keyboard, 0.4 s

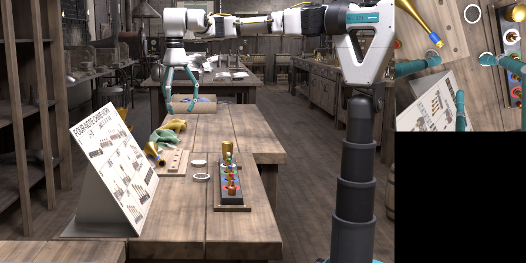R -71 243 1445, 0 100 -1, 67 -1 -74, 72, tips 0 -42 199, 37 21 200, -37 21 200. Base. Camera 471, 0 22 98, 100 1 0

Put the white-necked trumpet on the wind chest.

> a71 r24 w57 e14
